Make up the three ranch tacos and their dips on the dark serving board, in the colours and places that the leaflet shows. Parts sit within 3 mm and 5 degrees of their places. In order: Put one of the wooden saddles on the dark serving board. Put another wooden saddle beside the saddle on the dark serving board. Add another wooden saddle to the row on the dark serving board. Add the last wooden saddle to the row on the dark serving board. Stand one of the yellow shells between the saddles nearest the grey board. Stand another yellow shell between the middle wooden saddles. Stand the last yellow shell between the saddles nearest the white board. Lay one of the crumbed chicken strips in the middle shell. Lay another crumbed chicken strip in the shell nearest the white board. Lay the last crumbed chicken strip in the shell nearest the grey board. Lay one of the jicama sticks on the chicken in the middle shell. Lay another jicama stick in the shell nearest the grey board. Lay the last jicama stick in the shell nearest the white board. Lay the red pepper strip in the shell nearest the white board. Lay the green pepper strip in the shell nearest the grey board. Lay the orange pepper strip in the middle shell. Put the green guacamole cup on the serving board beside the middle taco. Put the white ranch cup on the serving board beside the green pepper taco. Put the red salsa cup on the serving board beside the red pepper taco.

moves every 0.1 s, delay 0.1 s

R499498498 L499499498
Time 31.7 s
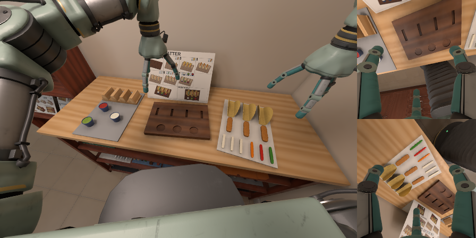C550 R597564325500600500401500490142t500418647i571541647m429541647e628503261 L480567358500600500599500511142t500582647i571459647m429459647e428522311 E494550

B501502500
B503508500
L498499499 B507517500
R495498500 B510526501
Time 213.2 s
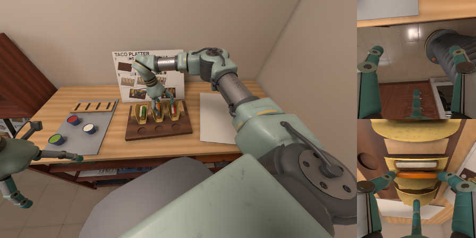C551 R480619371524597503536488592091t500443646i548530647m459524647e532551349 L402598276500600500587500549142t500582647i571459647m429459647e362543218 E471550

R501500499i496496500m499500500
R501503498500499500500t500503500
R501507498500498500500
R501509499i497496500m499501500
R501509499
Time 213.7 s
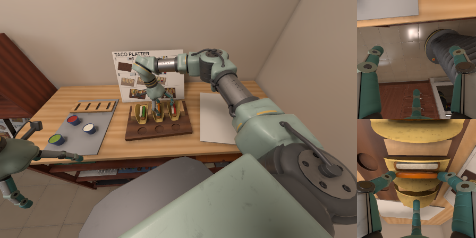C551 R479621371525597503535488593092t500443646i548530647m458524646e532552349 L402598276500600500587500549142t500582647i571459647m429459647e362543218 E471550

R501507499m499501500
R502504499t500502500i498498500
Rt500501500i500499500m500499500
Rt500499500i501501500m499500500
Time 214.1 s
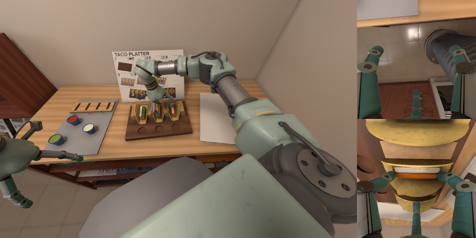C551 R480624371525597503535488593093t500443646i548530647m458525646e532554349 L402598276500600500587500549142t500582647i571459647m429459647e362543218 E471550

R501499499t500497500i502501500m498501500
Rt500496500i503502500m497502500
Rt500494500i506502500m492505500
Rt500497500i504501500m491506500
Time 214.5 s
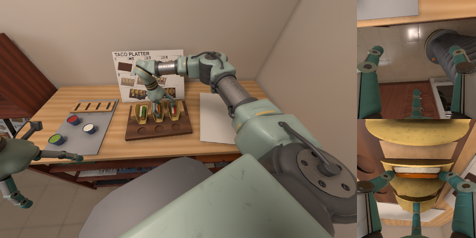C551 R480624371525597503535488593099t500440646i551532647m455526647e532554349 L402598276500600500587500549142t500582647i571459647m429459647e362543218 E471550

Rt500499500i502499500
Rt500501500m496502500
hold
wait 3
R501494499
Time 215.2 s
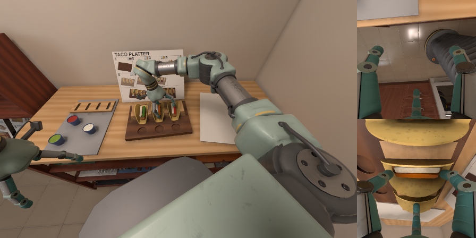C551 R479624371525597503535488593108t500438646i554531647m447531647e532554349 L402598276500600500587500549142t500582647i571459647m429459647e362543218 E471550

R501486499t500504500i498499500m502499500
R498472495500499502500t500512500i491494500m509495500
R494461488500498503500t500512500i490494500m510494500
R486459475499497505500i490494500m510494500
